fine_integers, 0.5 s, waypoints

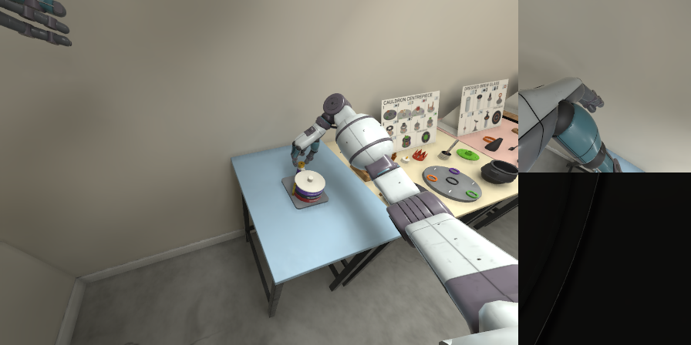R 748 -280 970, 0 0 -100, -14 99 0, 14, tips 21 36 153, 23 86 155, 8 55 87. L 657 308 1470, 40 -79 -46, -76 -57 32, 119, tips 21 14 152, 30 -130 154, 6 -130 154. Base. Camera 152 -11 1516, 71 -10 -70, -13 -99 0
74804,-28044,97036,2238,-31333,33,1435,2057,3589,15317,2279,8610,15484,839,5520,8700,65712,30818,146960,20664,-8005,10003,11900,2140,1352,15194,2992,-12957,15361,576,-13008,15449,0,0,0

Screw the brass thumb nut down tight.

74774,-28037,97050,2234,-31337,45,0,234,4713,15346,4111,7554,15454,836,5516,8653,65694,30819,146965,20664,-8005,10005,11900,2135,1349,15194,2992,-12955,15362,576,-13005,15449,-5,2,3
